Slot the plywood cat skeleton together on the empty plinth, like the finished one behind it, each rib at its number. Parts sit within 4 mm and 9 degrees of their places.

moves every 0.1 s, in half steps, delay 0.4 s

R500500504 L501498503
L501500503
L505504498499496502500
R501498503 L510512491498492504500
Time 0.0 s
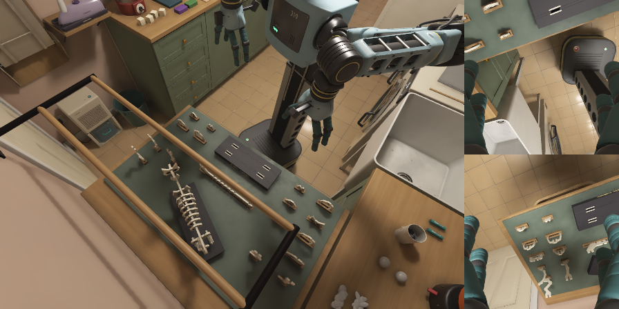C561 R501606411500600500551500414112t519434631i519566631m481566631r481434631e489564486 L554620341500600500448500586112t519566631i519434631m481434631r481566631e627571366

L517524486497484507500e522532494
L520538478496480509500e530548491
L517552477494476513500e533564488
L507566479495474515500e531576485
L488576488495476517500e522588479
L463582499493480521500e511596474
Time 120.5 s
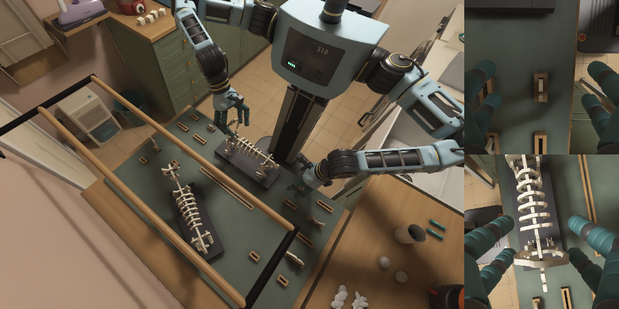C561 R507642356536587465430501429049t519467631i519532631m481534631r481465631e462590447 L565677322480597517563500578084t519550631i519450631m481450631r481550631e651607318

R504550502m500485498
R501538503
R501524503m500484497r500516498
hold
hold
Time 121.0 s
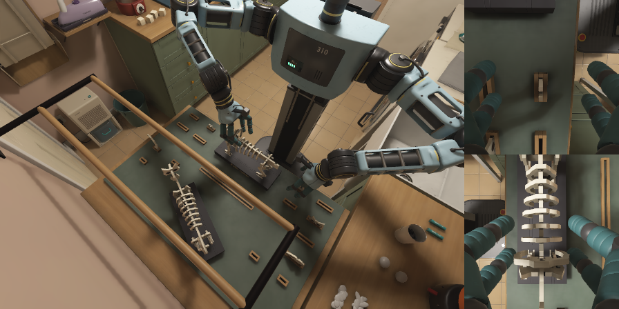C561 R510654355539587469437501422049t519467631i519532631m481534631r481466631e462593443 L565677322480597517563500578084t519550631i519450631m481450631r481550631e651607318

Rr500517497
Rm500483497
hold
Rr500518497
hold
R498500504 L498498504
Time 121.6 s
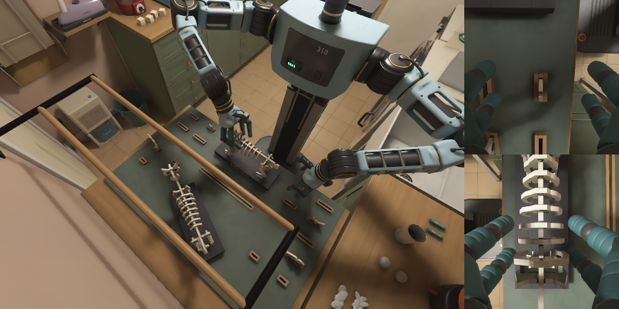C561 R510657355539587469437501422049t519467631i519532631m481534631r481466631e462595442 L565677322480597517563500578084t519550631i519450631m481450631r481550631e651607318

Rm500482496r500519496
hold
hold
Rm500481496r500520496
R501498503
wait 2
R501502503r500521496 Lt500489500i500511500m500511500r500488500
R501506503m500480496r500521495
R500510504 Lt500489500i500511500m500511500r500488500
R500512504 Lt500489500i500511500m500511500r500488500
R501512503r500522495 Lt500488500i500511500m500511500r500488500
R501514503m500479495 L499502502t500488500i500512500m500511500r500488500
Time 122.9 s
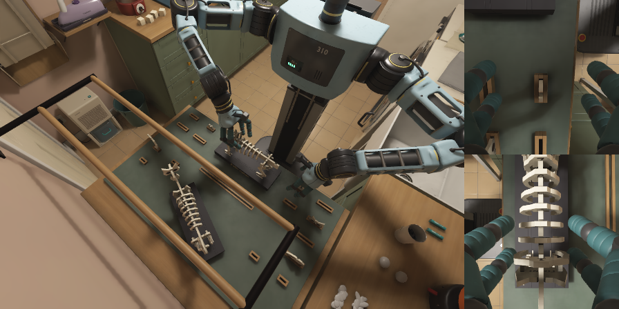C561 R509657355539587469437501422049t519467631i519532631m481534631r481466631e461595443 L565677322480597517563500578074t519545631i519455632m481454632r481545631e650607318

R501516503 L499512502t500488500i500512500m500513500r500488500
R501518503 L499522502t500494500i500508500m500511500r500495500
R501518503m500478495r500523495 L499528502498500499500t500495500i500506500m500506500r500494500
R501516503 L499526502t500497499i500505499m500504499r500495499
R501512503 L499518502t500493498i500509497m500508497r500490497
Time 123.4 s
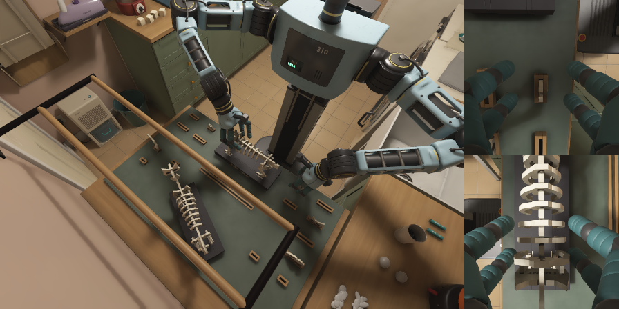C561 R509659355539587469437501422049t519467631i519532631m481534631r481466631e461596442 L565677322480597517563500578043t519528631i519469632m481469632r481529631e650607318

Rr500523494 Lt500499500i500502500m500501500r500499500
Rm500477495 Lt500502501
Rr500524494 Lt500503501
Lm500499500
hold
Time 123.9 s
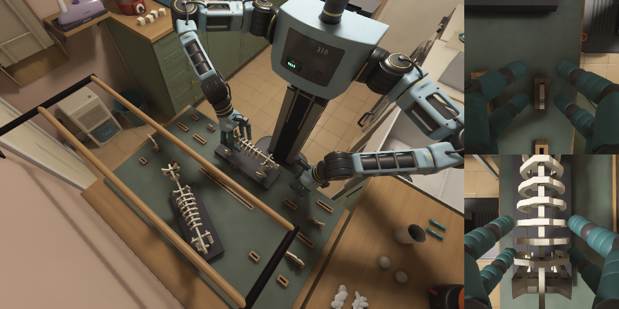C561 R510663355539587469437501422049t519467631i519532631m481534631r481466631e461597442 L564682322480597516563500578019t519517630i519482630m481482630r481517630e649608318

Rt500494500i500507500m500483496r500518496 Lt500495500i500506500m500506500r500495500
Rt500482500i500518500m500496500r500505500 L501500503m500505500
Rt500482500i500518500m500500501r500501501 L502502501t500495500i500506500m500505500r500495500
Rm500503501r500497501 Lt500495500i500506500m500505500r500495500
Rm500505501r500495501 Lt500495500i500506500m500505500r500495500
R501498503m500507501r500492501 L501500503t500495500i500506500m500505500r500495500
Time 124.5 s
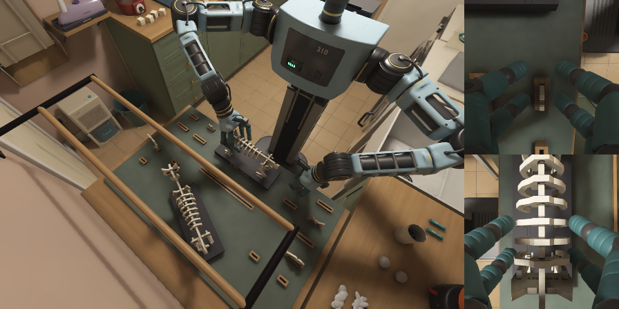C561 R510663355539587469437501422056t519464631i519536631m481535631r481466631e461597442 L565682322480597516563500578019t519518631i519483631m481483631r481518631e649608318

R499494502m500511500r500488500 Lt500494500i500506500m500505500r500495500
R501480503m500511499r500488499 Lt500494500i500505500m500505500r500495500
R501462503 Lt500495500m500505500r500495500
R499442506m500505499r500495499 Lt500498498i500504498m500504498r500496498
R492432514501500503500 L501496503t500497498i500506497m500505497r500495497
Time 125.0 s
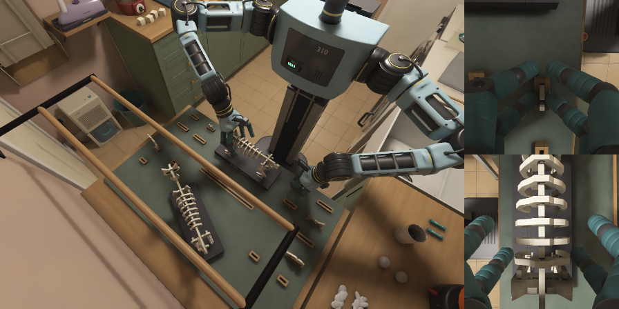C561 R510663355539587469437501422087t519448631i519551631m481541633r481459633e461597442 L565682322480597516563500578002t519510631i519491631m481490631r481511631e649609318

R469444541506500507500e498474539 L501484503t500498498
R443466571510500513500e496482564 L499466502500498500500
R424496595513500516500e496492583 L494452504500492500500
R413520608516500518500 L489442506500482500500
R413542610516500518500 L480440506500470500500
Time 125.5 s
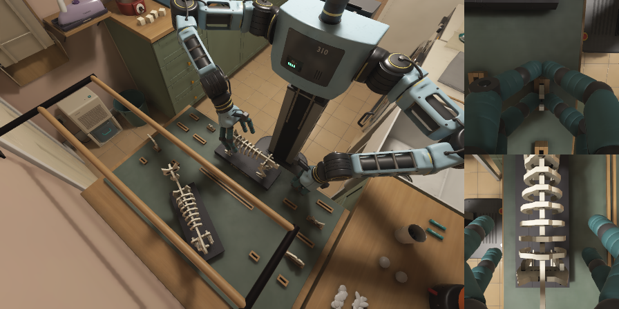C561 R509656356539587469437500422087t519448631i519551631m481551632r481449632e461595444 L565682322480597516563500578000t519507631i519494631m481492631r481509631e649608318

R414560607516500518500 L474440509500458500500
R419576600514500517500 L471440507500452500500i500504498
R427586593514500517500 L470440509500448500500
R447590571511500514500 L470442509500448500500
R466588548 L469442511500446500500t500498499
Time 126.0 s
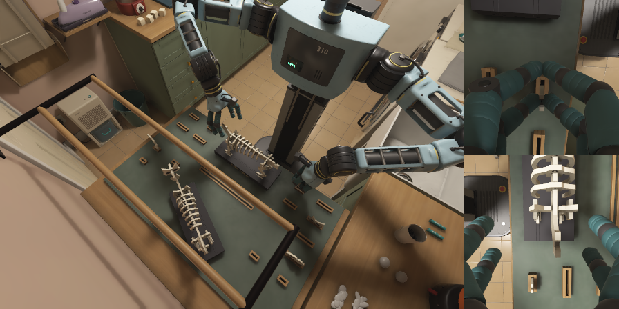C561 R494655374529593476437500422087t519448631i519551631m481551631r481449631e461595462 L563673322479597514555500584000t519507631i519494631m481492631r481509631e650606318

R484574526 L469444511500446500500
R493554512e499506493 L468446508499446502500
R499532506 L468450508499446502500
L468452508499446502500
L469456511500448500500e457474488
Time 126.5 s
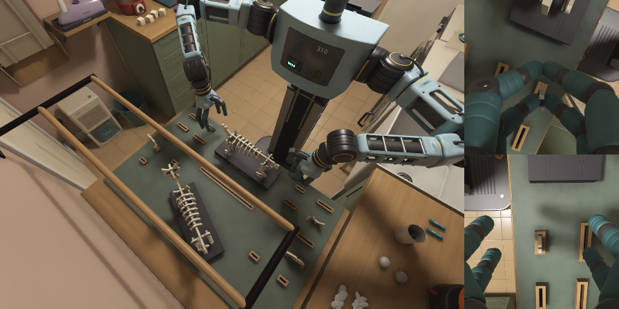C561 R483671388521596483437500422087t519448631i519551631m481551631r481449631e462601471 L557662324476597506523500597000t519507631i519494631m481492631r481509631e646603316

L469458511500448500500
L469462511500446500500
L468466508500446500500
L468470508499446502500
L467474510499446502500t500498499
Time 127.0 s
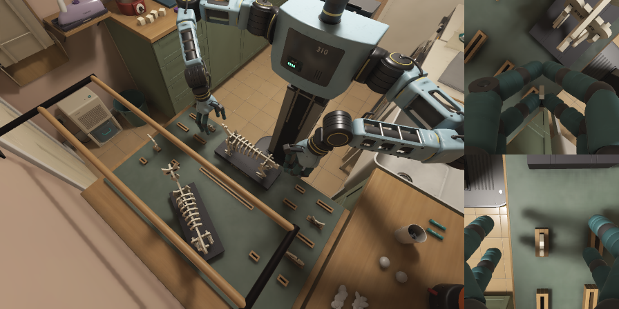C561 R482677389521596484437500422087t519448631i519551631m481551631r481449631e462601471 L550652325475597497488500599000t519507631i519494631m481492631r481509631e639599314

L469474511499448502500
L470476509500448500500i500503498
L472478510500452500500
L473482508500456500500
L477488507499462502500
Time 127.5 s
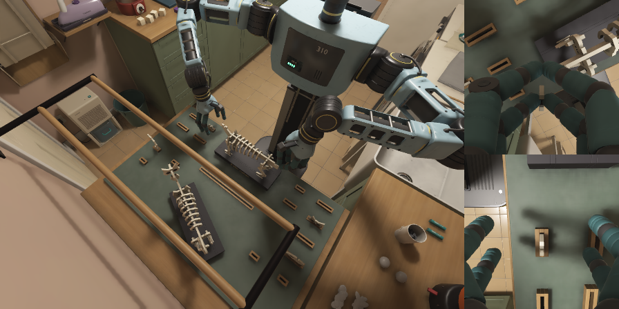C561 R482677389521597484437500422087t519448631i519551631m481551631r481449631e462601471 L545647326477597489457500590000t519507631i519494631m481492631r481509631e631596312

L482496505499468502500
L487504505499476502500
L492512503500482500500
L495518502500488500500
L499522502e494502499
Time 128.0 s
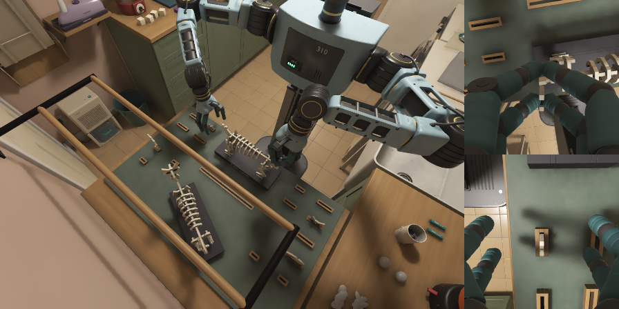C561 R482677389521596484437500422087t519448631i519551631m481551631r481449631e462601471 L538643327482597482429500571000t519507630i519494630m481492631r481509631e620593312

L501518503
hold
L504504502
hold
hold
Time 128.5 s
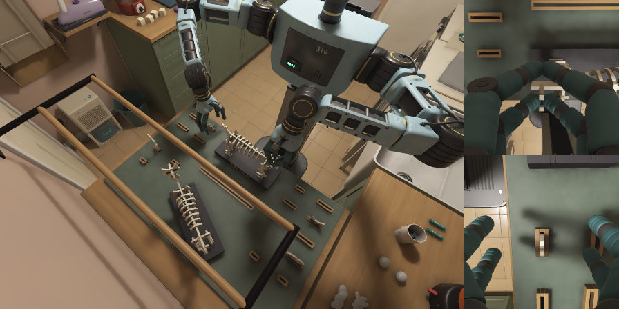C561 R482677389521596484437500422087t519448631i519551631m481551631r481449631e462601471 L537646327484597480422500563000t519507630i519494630m481492631r481509631e617593312

hold
hold
R503500499 L503500499
hold
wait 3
R502498501t500512500i500488500m500489500r500511500 L504502502499500502500
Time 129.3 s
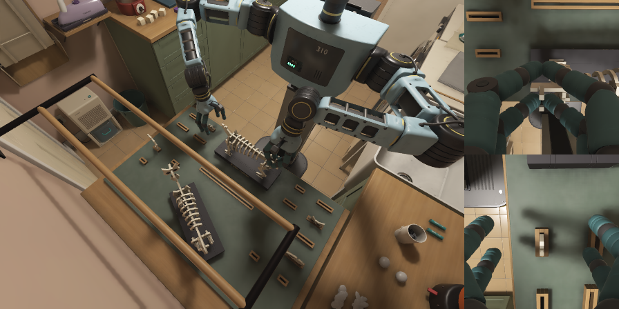C561 R482677389521596484437500422087t519448631i519551631m481551631r481449631e462601471 L537647327484597480422500563000t519507630i519494630m481492631r481509631e617593312

L506506502497500501500
Rt500512500i500489500m500489500r500510500 L506508502
Rt500512500i500489500m500489500r500511500 L504510502497500501500
Rt500512500i500488500m500489500r500511500 L504512502
R502500501t500512500i500488500m500488500r500511500 L502514501
R504512502t500512500i500488500m500488500r500512500 L504516502
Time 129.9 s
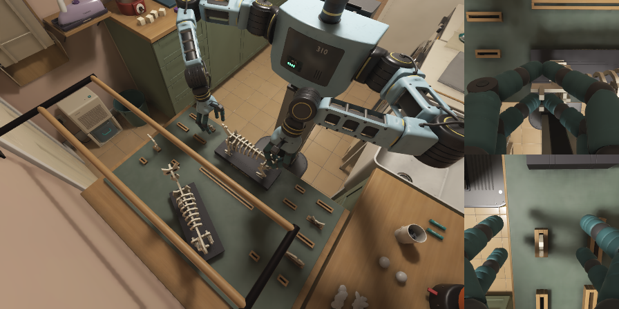C561 R482677389521596484437500422065t519460631i519541631m481542631r481458632e462601470 L537648327484596479422501563000t519507630i519494630m481492631r481509631e618593312

R504522502501500503500t500505500i500489500m500488500r500512500 L504516502
R504528502t500505500i500494500m500494500r500506500 L504518502
R502528501t500502499i500498499m500497499r500503499 L502516501
Rt500506499i500493498m500493498r500507498 L502512501
R502510501t500501500i500498500m500498500r500503500
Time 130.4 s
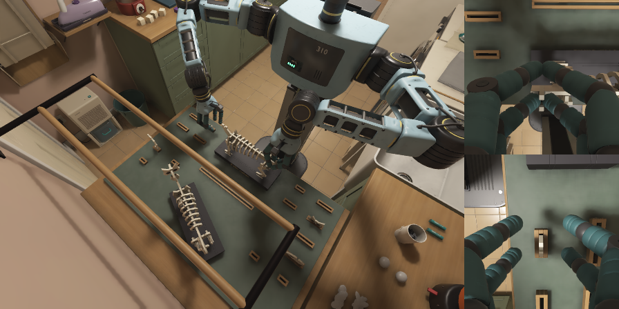C561 R482678389521596484437500422033t519477631i519526631m481527632r481473632e462601470 L537650327483596479422501563000t519507630i519494630m481492631r481509631e618594312

Rr500501500
hold
hold
R502500501t500505500i500495500m500494500r500505500
R502502501r500505500 Lt500501500i500500499m500502499r500499499
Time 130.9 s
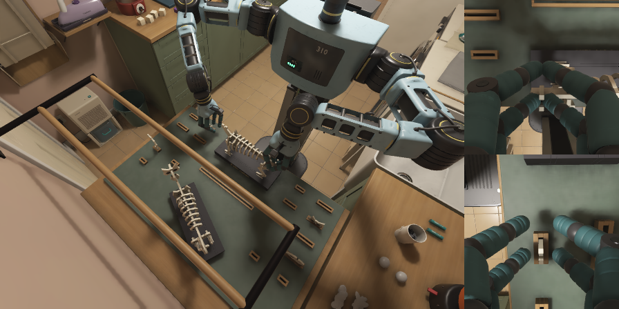C561 R482682389520597484437500422023t519481631i519519631m481520631r481480631e461602469 L537653327483596479422501563000t519507630i519494630m481492631r481509631e618595312

Rt500505500i500495500m500494500r500505500 Lt500507500i500493500m500496500r500504500
Rt500505500i500495500m500494500r500505500 Lt500510500i500489500m500492500r500507500
Rt500505500i500495500m500494500r500505500 L502498501i500490501m500492500r500507500
Rt500505500i500495500m500494500r500505500 L502492501
Rt500505500i500495500m500494500r500505500 L502478501m500498500
Rt500505500i500495500m500494500r500505500 L503464499500498500500i500499500
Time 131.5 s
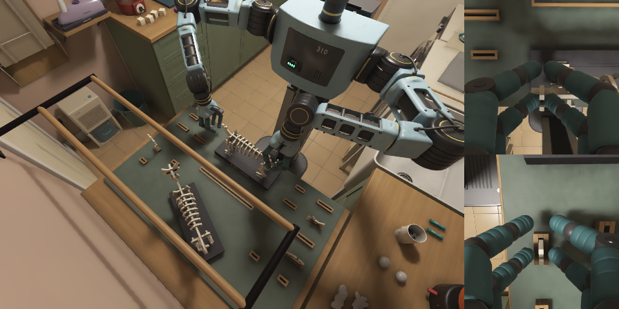C561 R482682389520597484437500422012t519486631i519514631m481513631r481486631e461602468 L537653327483596479422501563008t519513631i519489630m481488631r481512631e618595312

Rt500505500i500495500m500499499r500501500 L508456482502486501500t500499500
R502496501t500501499i500497498m500495497r500504498 L512456462504474500500
R504484502t500504497i500492496m500490495r500509496 L517460442508462501500i500501500
R503466499500502500500t500501498i500496497m500493497r500506497 L518464429510454502500
R505448498500508500500m500494498r500505498 L520466424510450502500
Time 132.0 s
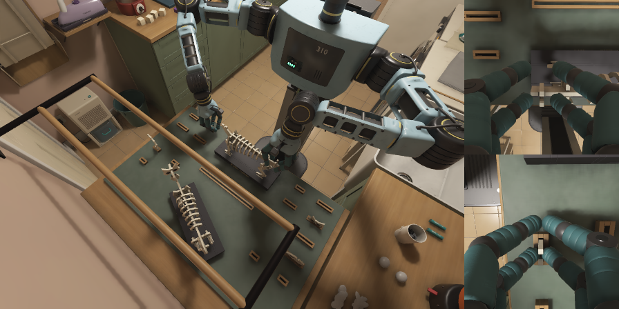C561 R482682389520597484437500422000t519493631i519508631m481508632r481490632e461602468 L537649327483596479422501563018t519517631i519483631m481483631r481517631e618594312

R506434492500518500500i500497499 L521468422508448501500
R511426485500532500500 L522468420508448501500
R513420480500542500500i500497499 L522472420508448501500
R514418473500548500500 L522480420511448500500
R515416471500552500500 L522488420511448500500
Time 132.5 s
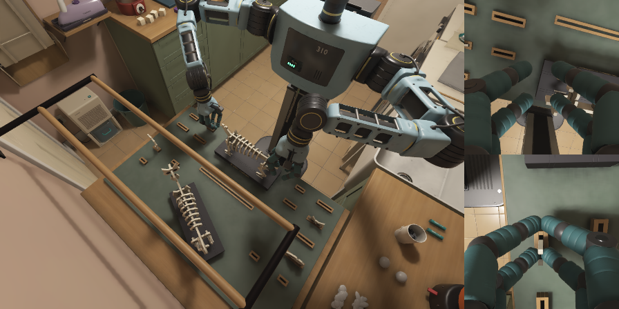C561 R482676388519597483434500424000t519493630i519507630m481507631r481490631e462601470 L540642314489597481407497537017t519516631i519484631m481483631r481517631e622593312

R515416471500552500500 L521500422509448500500e496498500
R516416472500554500500e501464478 L521510422508448501500e494498499
R516420472498552499500e500460474 L521522422508448501500e491506500
R516426472500554500500 L521532422508448501500
R516432472500554500500 L521546422508448501500
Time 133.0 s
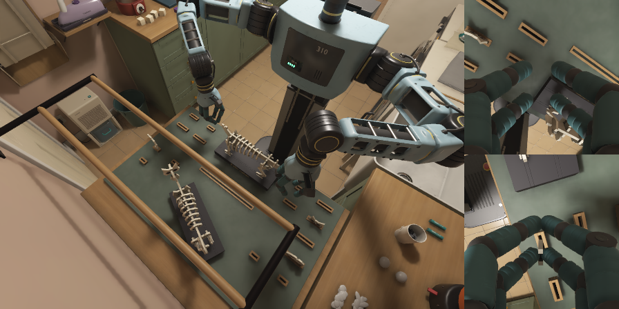C561 R484661383513597479415500448000t519493630i519507630m481507631r481490631e462596469 L544638299495599485400495503017t519516631i519484631m481483631r481517631e623592312

R515438471500554500500 L522556420508448501500
R515446470498554499500 L522566420508448501500
R515452471498552499500 L522574420508448501500
R517460470500552500500 L521580422508448501500
R516466472500552500500 L521584422508448501500
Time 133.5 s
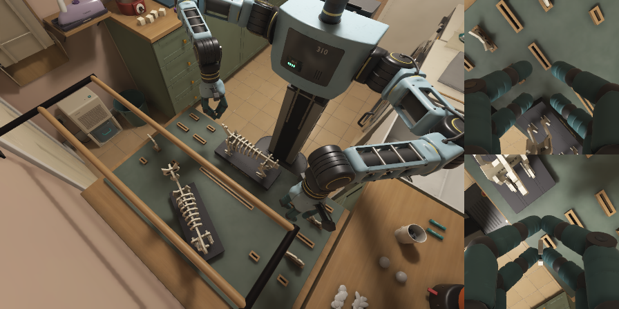C561 R487647377504597475402500481000t519493630i519507630m481507631r481490631e462589464 L548645283499599490405495468017t519516631i519484631m481483631r481517631e622595312

R516474472500554500500 L521584422508448501500
R515478471500554500500 L521584426508450501500
R515482471500552500500e513466449 L518580438506458502500
R515486471500552500500 L514576452504468502500
R514486473498548499500 L508562471502480501500
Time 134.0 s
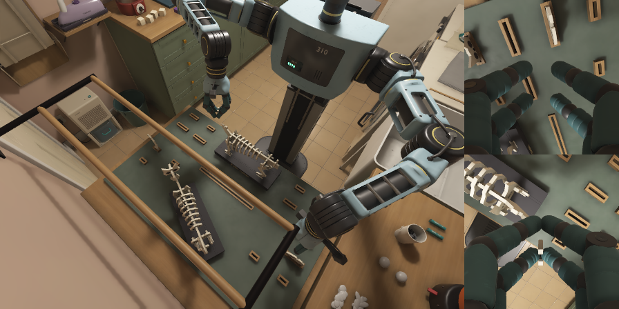C561 R489639372497597475401500512000t519493630i519507630m481507631r481490631e463584458 L551658269500600496420498440017t519516631i519484631m481483631r481517631e618600311

R512490477497546501500 L504548486
R511494481497538501500 L502528496
R508502486499532502500 L501514503
R507510490500524500500
R506516492500518500500
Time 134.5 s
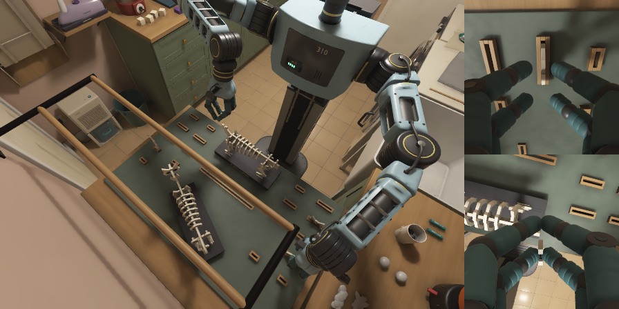C561 R492636366488597478412500548000t519493630i519507630m481507631r481490631e466577447 L554674258500600501437501423017t519516631i519484631m481483631r481517631e607608312

R504522495500512500500
R503524499
hold
R501510503
hold
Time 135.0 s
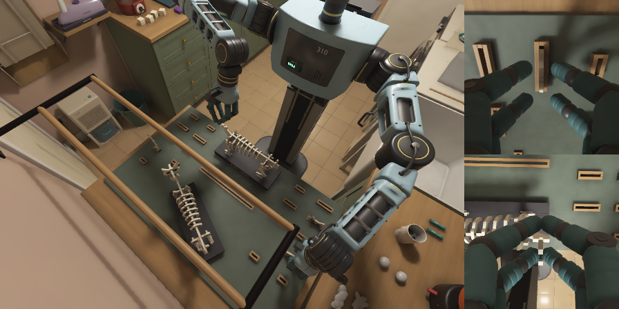C561 R493637363484597481421499561000t519493630i519507630m481507631r481490631e467576442 L554676258500600501437501422017t519516631i519484631m481483631r481517631e607609313

hold
hold
hold
hold
L500498504
R500500504 L499498506
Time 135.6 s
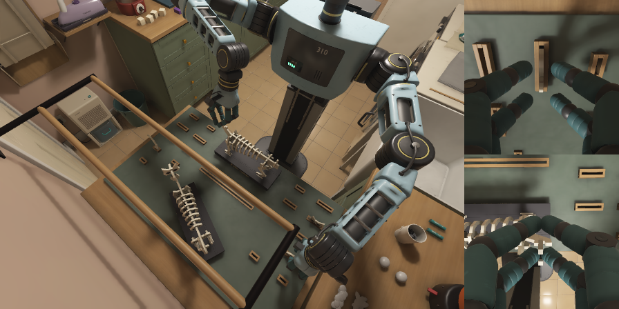C561 R493640363484597481422499563000t519493630i519507630m481507631r481490631e467577441 L554676258500600501437501422017t519516631i519484631m481483631r481517631e607609313

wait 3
R498502504 L503510503t500504500i500496500m500496500r500503500
R498506506497498501500 L506520502
R498510506 L506532502m500497500
R498510506 L504534502
R500512504 L501532503
R501514503 L501526503
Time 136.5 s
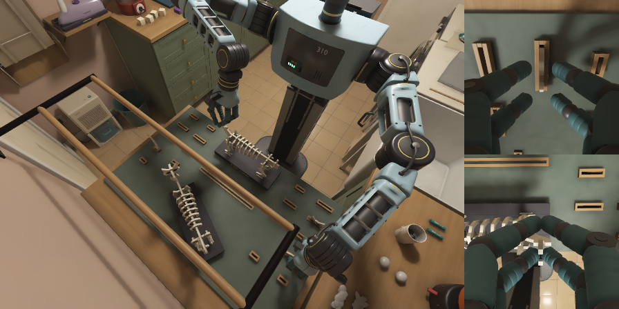C561 R493641363484597481422499563000t519493630i519507630m481507631r481490631e467577441 L554677258500600501437501422022t519519631i519481631m481481631r481519631e607610313

R501516503
R501516503 L503508503498500499500
R501516503
R501516503
R501512503
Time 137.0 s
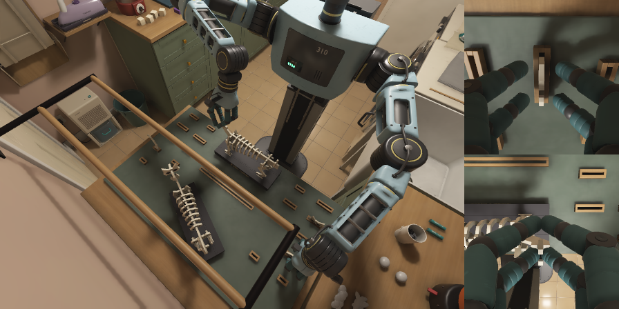C561 R492643364483597480422500562000t519493630i519507630m481507631r481490631e466578442 L554683258500600501437501422024t519520631i519480631m481480631r481520631e606613313

hold
hold
hold
L500498504
hold
